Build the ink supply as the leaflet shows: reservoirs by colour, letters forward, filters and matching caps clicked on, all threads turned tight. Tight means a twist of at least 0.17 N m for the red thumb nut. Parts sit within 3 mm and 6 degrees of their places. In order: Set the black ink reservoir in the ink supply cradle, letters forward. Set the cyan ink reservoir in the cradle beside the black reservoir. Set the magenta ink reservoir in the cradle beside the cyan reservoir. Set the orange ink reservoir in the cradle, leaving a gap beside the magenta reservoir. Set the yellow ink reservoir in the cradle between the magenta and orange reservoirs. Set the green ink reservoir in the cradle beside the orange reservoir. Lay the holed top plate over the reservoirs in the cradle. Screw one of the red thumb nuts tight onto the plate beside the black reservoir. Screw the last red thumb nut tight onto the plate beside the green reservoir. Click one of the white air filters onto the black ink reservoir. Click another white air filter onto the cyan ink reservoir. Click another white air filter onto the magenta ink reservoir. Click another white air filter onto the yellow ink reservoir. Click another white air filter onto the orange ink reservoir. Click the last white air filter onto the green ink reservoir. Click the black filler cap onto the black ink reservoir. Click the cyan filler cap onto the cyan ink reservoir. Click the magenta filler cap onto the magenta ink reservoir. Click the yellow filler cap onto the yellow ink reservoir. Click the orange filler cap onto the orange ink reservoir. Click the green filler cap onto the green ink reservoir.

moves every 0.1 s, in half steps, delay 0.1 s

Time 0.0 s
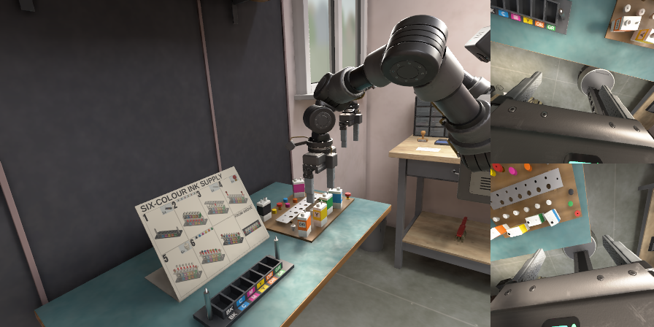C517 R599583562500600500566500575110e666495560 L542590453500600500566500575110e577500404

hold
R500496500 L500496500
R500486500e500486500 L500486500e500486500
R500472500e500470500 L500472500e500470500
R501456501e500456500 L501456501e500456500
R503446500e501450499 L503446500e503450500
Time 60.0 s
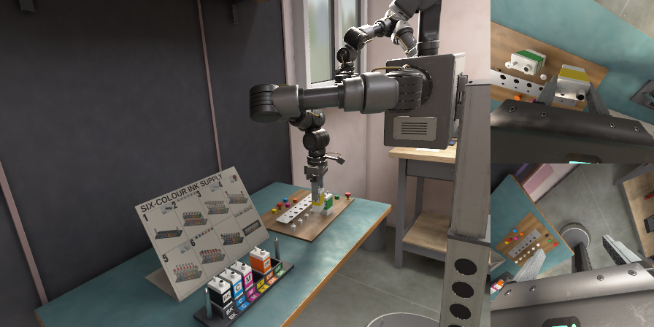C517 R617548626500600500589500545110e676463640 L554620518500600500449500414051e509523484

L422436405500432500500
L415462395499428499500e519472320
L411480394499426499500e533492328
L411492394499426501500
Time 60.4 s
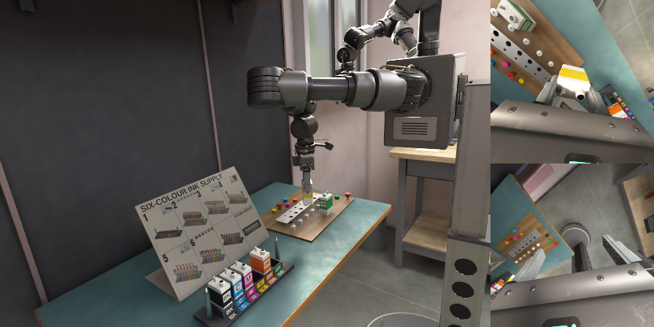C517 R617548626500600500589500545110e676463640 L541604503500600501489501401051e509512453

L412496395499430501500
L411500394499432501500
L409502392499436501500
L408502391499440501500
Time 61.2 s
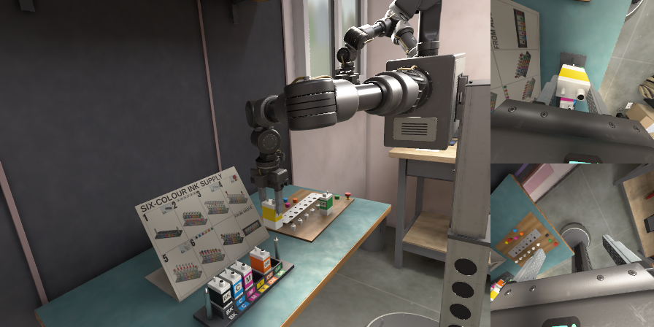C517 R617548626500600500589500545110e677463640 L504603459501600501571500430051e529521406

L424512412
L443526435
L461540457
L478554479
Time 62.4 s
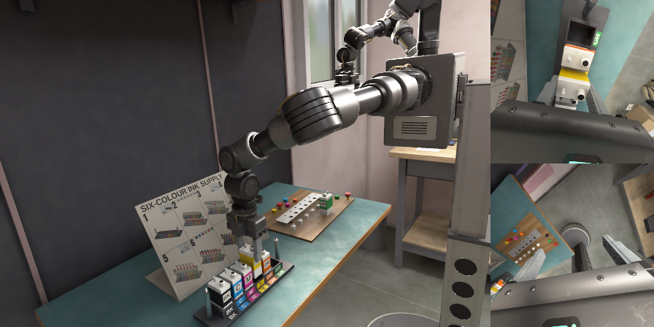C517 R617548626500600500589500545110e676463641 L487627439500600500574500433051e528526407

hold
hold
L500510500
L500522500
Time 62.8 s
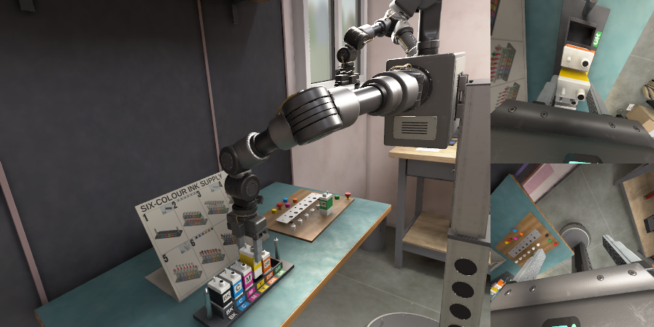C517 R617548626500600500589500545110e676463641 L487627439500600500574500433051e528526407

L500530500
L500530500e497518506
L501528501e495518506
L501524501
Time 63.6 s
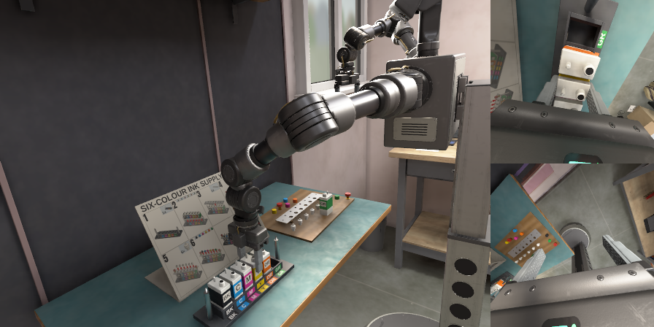C517 R617548626500600500589500545110e677463640 L487636439500600500574500433051e526529409

hold
L500500500500500500513
hold
hold
hold
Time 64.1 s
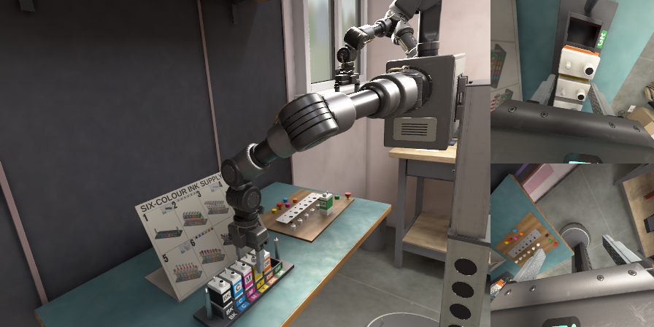C517 R617548626500600500589500545110e677463640 L487636439500600500574500433064e526529409

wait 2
L500488500
L500468500
L501448501
L504440504
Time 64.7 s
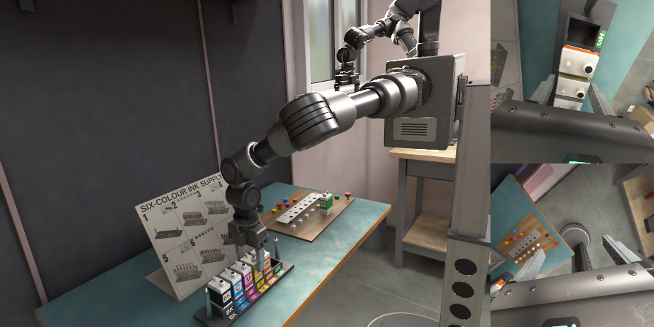C517 R617548626500600500589500545110e677463640 L487633439500600500574500433064e527529408

L509444508
L513452518
L525462535499500499503
L543474557
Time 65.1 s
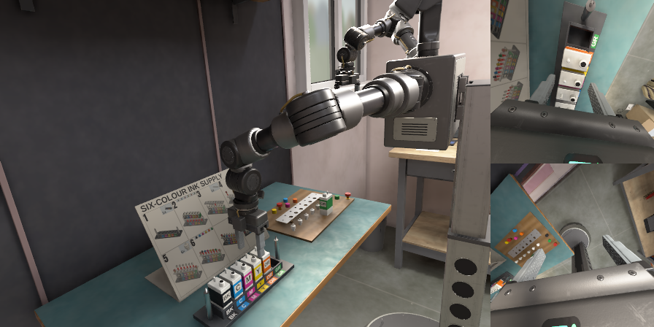C517 R617548626500600500589500545110e677463640 L488623441500600500574500433064e530527405

L560486579
L572494596
L581498607500504500500e466492542
L585498611500508500500e456492558
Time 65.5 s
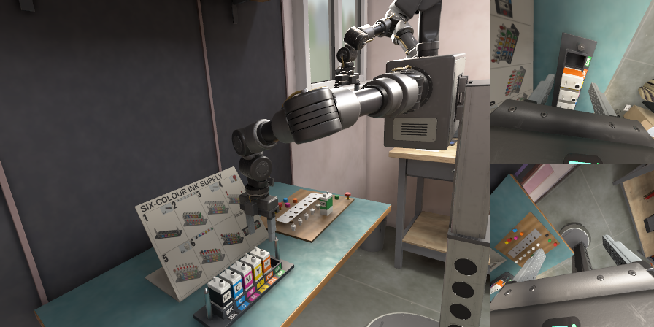C517 R617548626500600500589500545110e677463640 L499619454500600500574500433067e528526407

L585500611501520499500e450494571
L585502611501536499500e449498586
L584500612501552499500e446496606
L585498611501560499500e446498622
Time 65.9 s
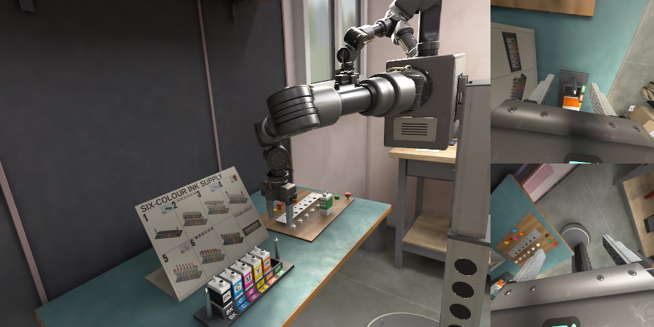C517 R617548626500600500589500545110e677463640 L513619473500600500568500427067e519525421

L587498612501566499500e449498642
L587500612500572500500e458504653
L585500611500574500500e469506661
L585500611500574500500e485508670
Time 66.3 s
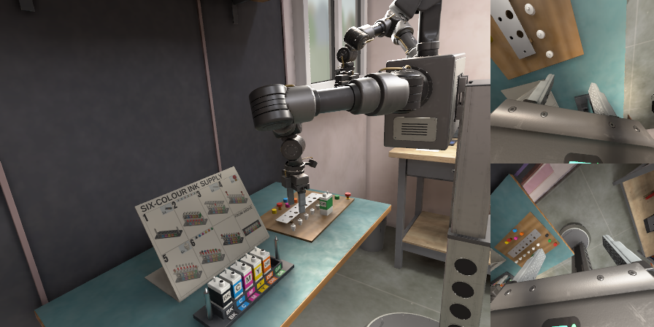C517 R617548626500600500589500545110e677463640 L530619494500600500533500406067e509524447

L585500614501574499500e496504670
L587500612500574497500e515488676
L585498611501570499500e531482675
L582498608500564500500e544486666
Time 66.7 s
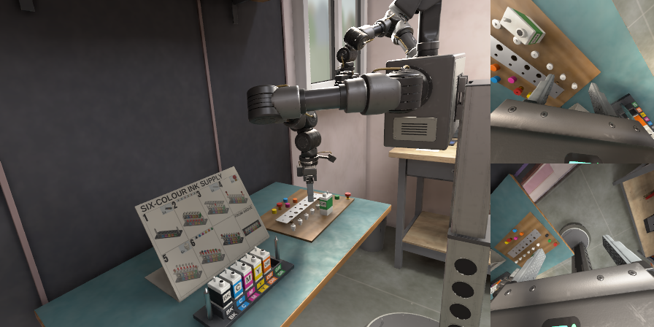C517 R617548626500600500589500545110e677463640 L548619518500600500478500403067e508525481

L576502600500554500500
L566510584500544500500
L547518561501530499500
L529528536501520499500
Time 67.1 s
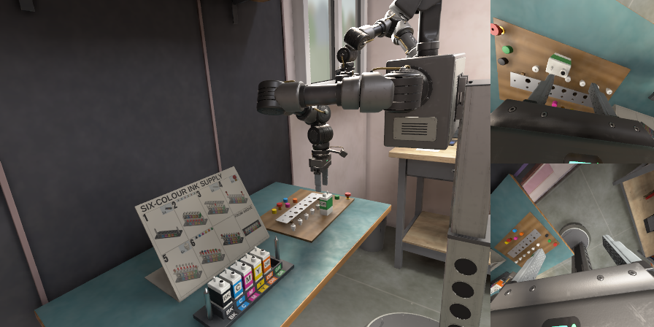C517 R617548627500600500589500545110e676463640 L563619538500600499443499418067e518524509

L512526517501512499500
hold
hold
hold
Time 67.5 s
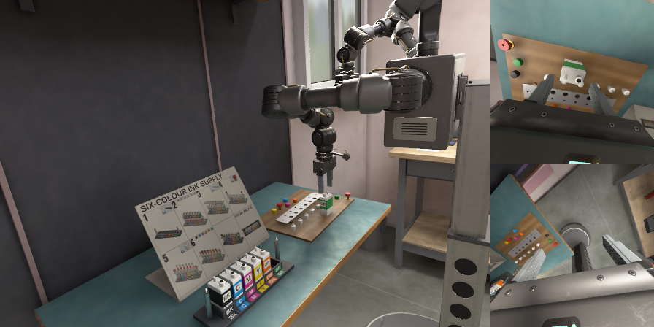C517 R617548626500600500589500545110e677463640 L567624543500600500435500424067e521528515

hold
L501516499
L501534499501502501500
L503550497
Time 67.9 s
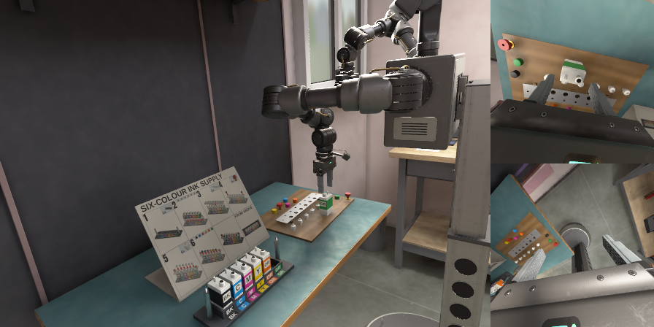C517 R617548626500600500589500545110e677463640 L567624543500600500435500424067e521529514

L501554499
L501548499
L500536500500500500497
L500520500
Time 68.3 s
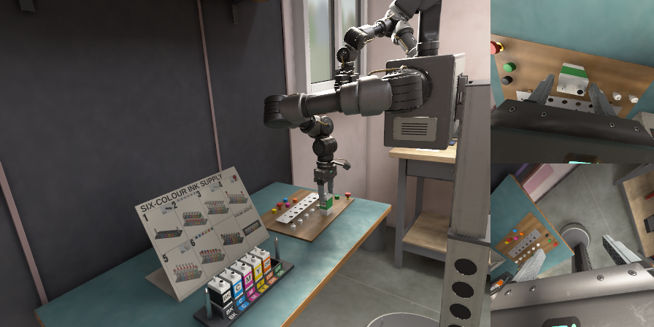C517 R617548626500600500589500545110e677463640 L568634542500600500434500425067e522537514

hold
L500502500500500500476
hold
hold
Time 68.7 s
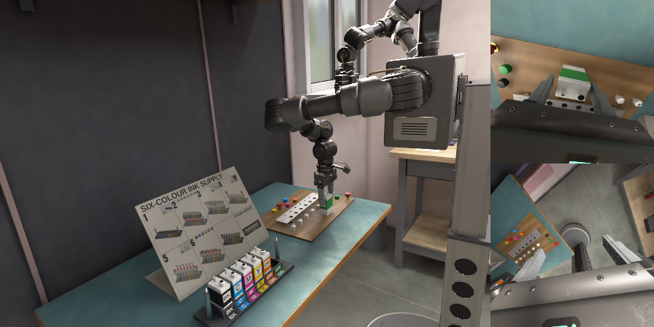C517 R617548626500600500589500545110e677463640 L568637542500600500434500425067e522539514

hold
hold
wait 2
L501496499
L500476497500496500500e499474504
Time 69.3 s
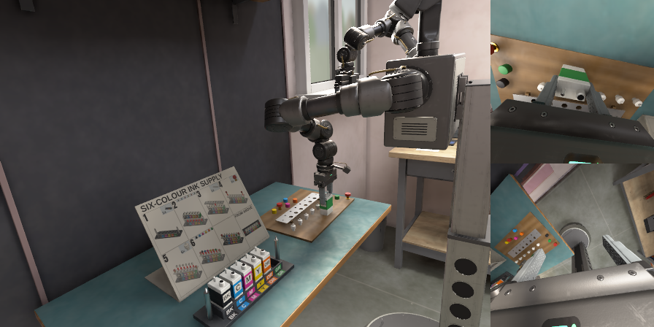C517 R617548626500600500589500545110e677463640 L568637542500600500434500425051e522539514

L497448497500492500500
L493416490500486500500
L487392479500478500500
L470386458500468500500
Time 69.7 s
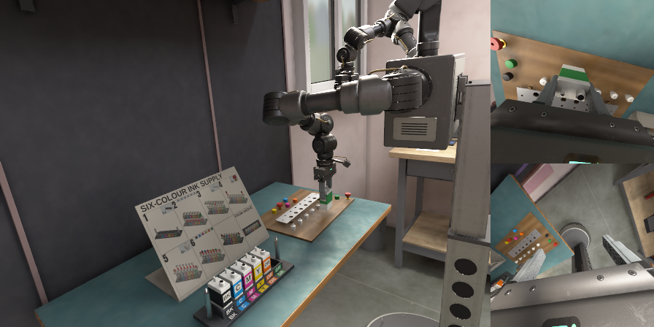C517 R617548626500600500589500545110e677463640 L567631542500600500437500422051e521532514

L453390436499462499500
L435414414499458499500e460418382
L423438398499456499500e463424358
L416464385499454499500e473442342
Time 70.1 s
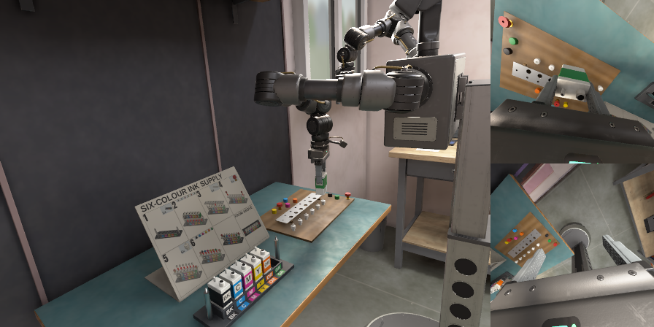C517 R617548627500600500589500545110e677463640 L559608531500600501458501409051e514514499

L415482384500452500500e481468331
L416492385499450501500
L415498384499448501500
L412500384500448500500
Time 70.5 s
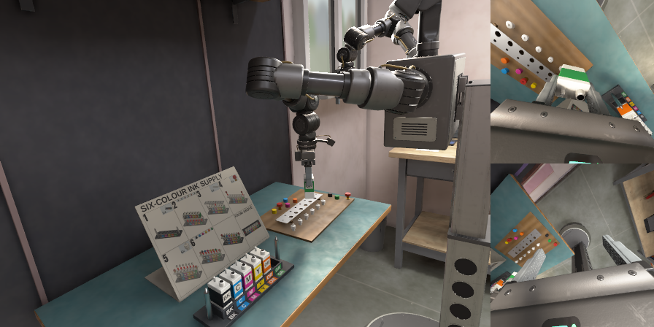C517 R617548626500600500589500545110e677463640 L543603510500600501488501401051e509507467

L412500384500448500500
L413500382500448500500e549522340
L415500384499450501500
L415500384499452501500
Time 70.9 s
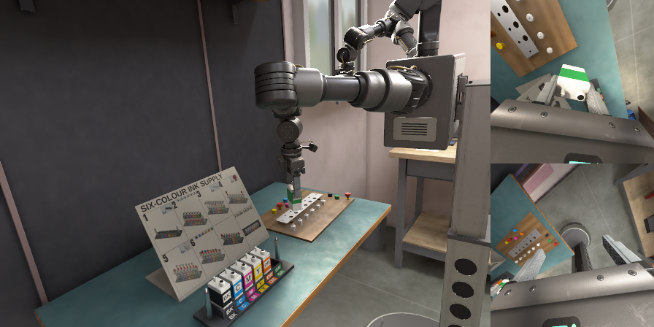C517 R617548626500600500589500545110e677463640 L526603487501600501523501403051e515511432

L415500386499454501500
L421504395497458500500
L428512407499462501500
L447528431499472501500
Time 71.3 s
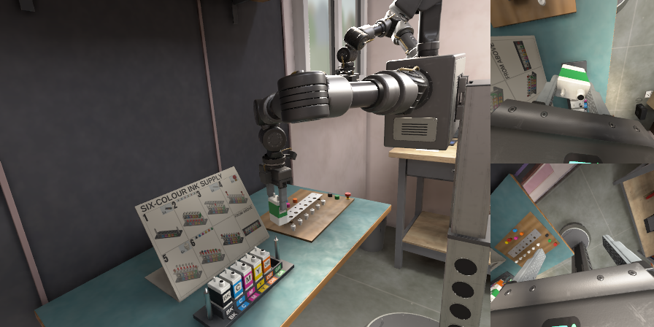C517 R617548626500600500589500545110e677463640 L510603466501600501552500414051e526518410

L463542454499478501500
L480554478499484501500
L490560490499484501500
L499568499499484501500
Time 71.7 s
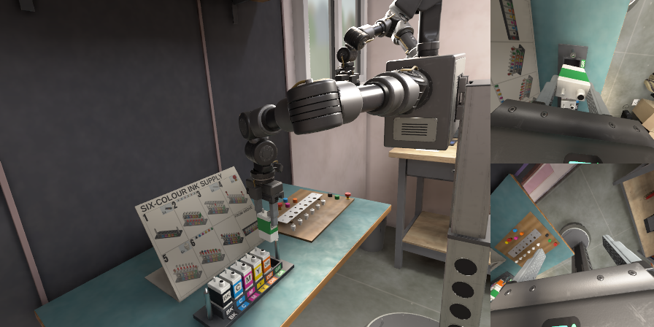C517 R617548626500600500589500545110e677463640 L502611455500600500565500424051e529522406

L499572501499484501500
L500564500500488500500
L500550500501490501500
L500526500
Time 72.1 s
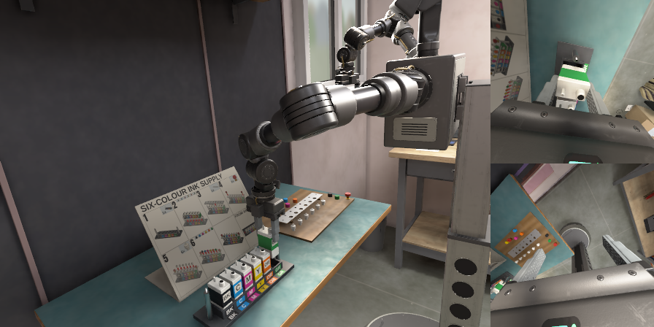C517 R617548626500600500589500545110e677463640 L501624455500600499573499431051e526524409

hold
hold
hold
hold
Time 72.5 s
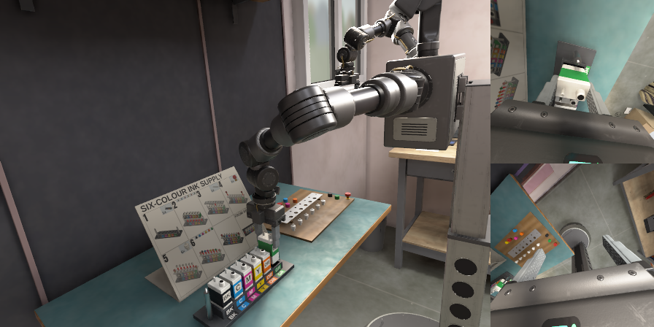C517 R617548626500600500589500545110e677463640 L501627455500600500574500433051e526525410

L500510500e499510504
L500522500e497514506
L500530500e497516506
L500528500e496514507
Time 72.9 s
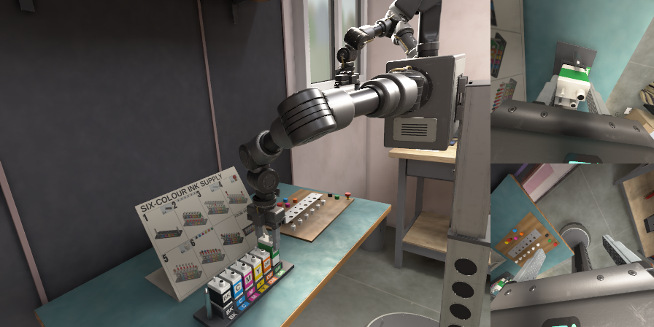C517 R617548626500600500589500545110e677463640 L501629455500600500574500433051e526527410

L500528500e495514509
L500524500
L501516501
hold
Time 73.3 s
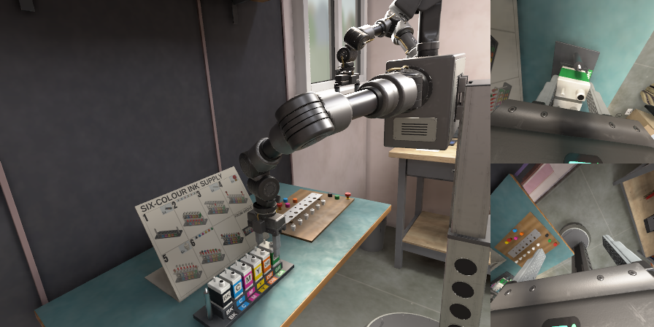C517 R617548626500600500589500545110e677463640 L501635455500600500574500433051e525529411

hold
hold
L500500500500500500513
hold
hold
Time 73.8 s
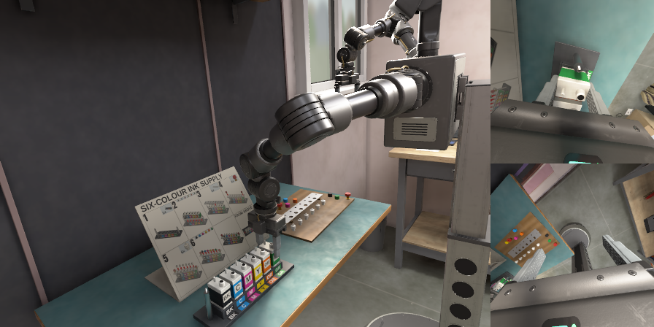C517 R617548626500600500589500545110e677463640 L501636455500600500574500433051e525530412

hold
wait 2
L500496500
L500480500
L500462500
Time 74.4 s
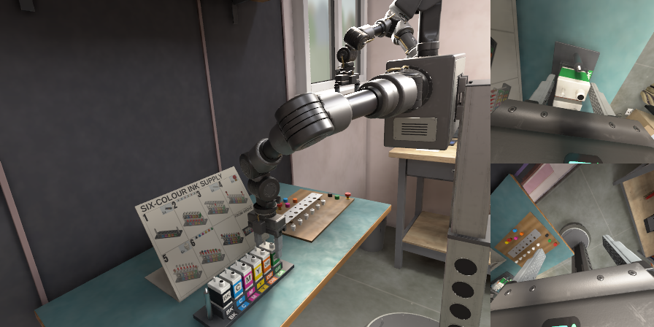C517 R617548626500600500589500545110e677463640 L501636455500600500574500433064e525529412

L502452504
L505452510
L509458522
L515466536499500499503
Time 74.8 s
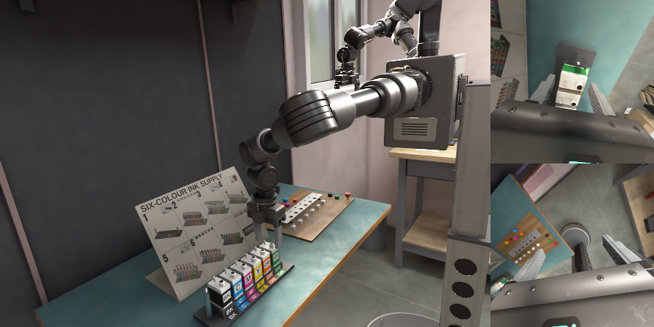C517 R617548626500600500589500545110e677463640 L502626456499600500574501433064e526527409

L523472555
L528476573499500499504
L537480595
L546484612500498500500e450488585
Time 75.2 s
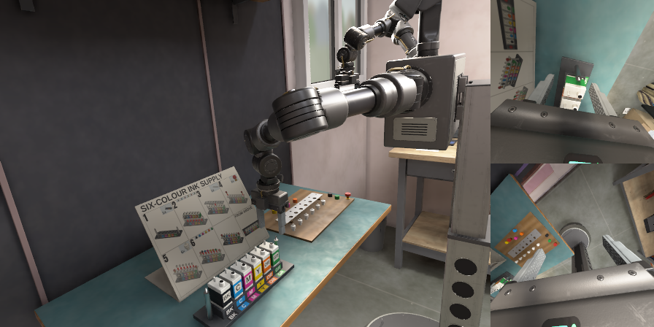C517 R617548626500600500589500545110e677463640 L506621467500600500574500433068e523526414

L550490624e445486605
L552496629501498499500
L552498631501498499500
L553498630501498499503
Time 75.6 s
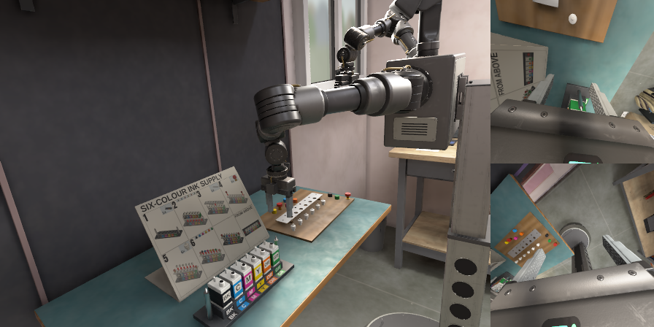C517 R617548626500600500589500545110e676463640 L514619488500600500575500434068e513524433

L552500629500498500500
L553500630500498500500e480500649
L553500630500498500500e493500650
L553502630500498500503e504502650
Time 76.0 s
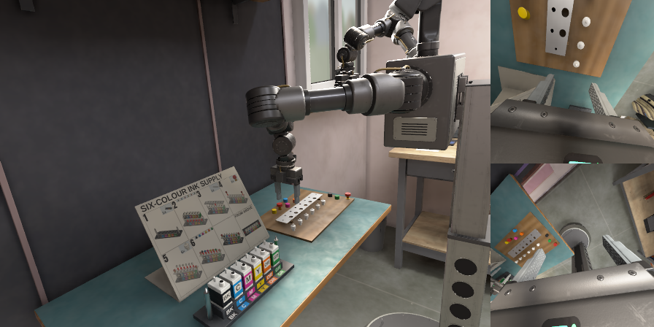C517 R617548626500600500589500545110e677463640 L525619513500600500576500435068e507525461

L553508630500498500503e515512644
L552518629501498499500e525520637
L549534620e533534625
L544550610e540544615
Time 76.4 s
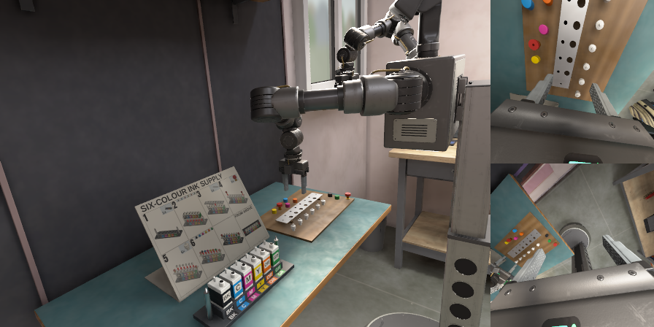C517 R617548626500600500589500545110e677464640 L536622541500600499577499436071e510527489

L535568585501498501500e538554588
L523576557e531554560
L511566529
L503552511
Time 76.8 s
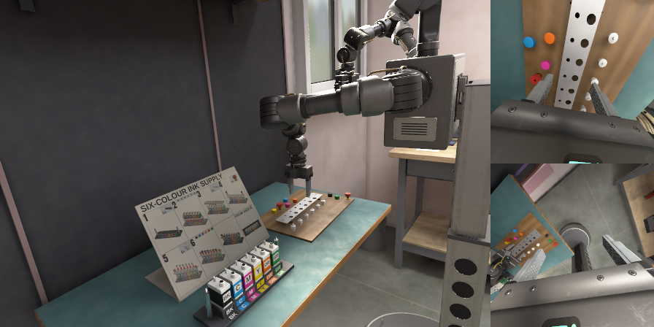C517 R617548627500600500589500545110e677463640 L543634556500600500578500437071e518536507

L500528500
L500512497
hold
hold
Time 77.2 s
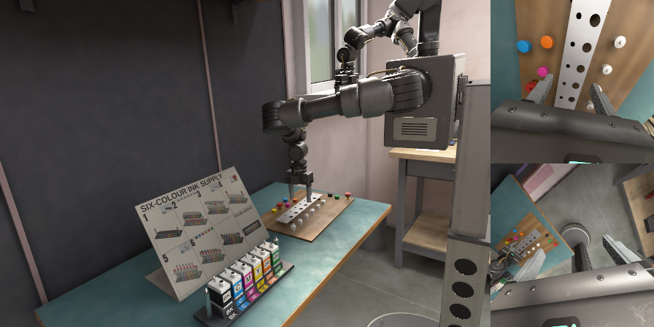C517 R617548626500600500589500545110e677463640 L543639557500600500578500437071e519541509

L500522500
L500542500
L501552499
L500544500500500500495
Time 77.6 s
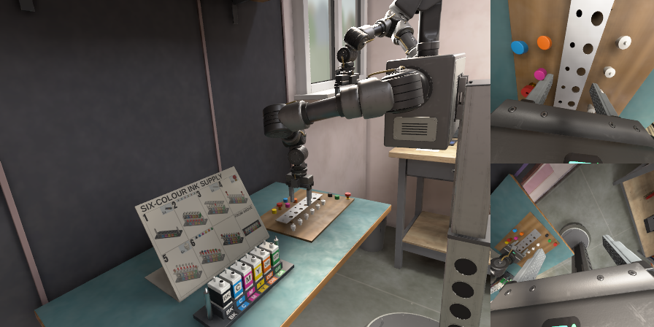C517 R617548626500600500589500545110e677463640 L543643557500600500578500437071e520544509

L500528500
L500512500
hold
hold
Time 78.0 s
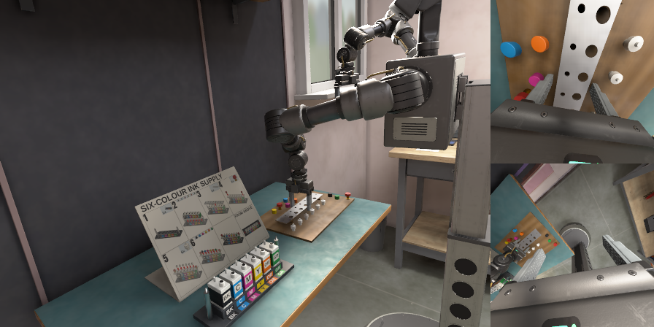C517 R617548626500600500589500545110e677463640 L543649557500600500578500437071e521548510

hold
hold
L500500500
L500500500500500500480
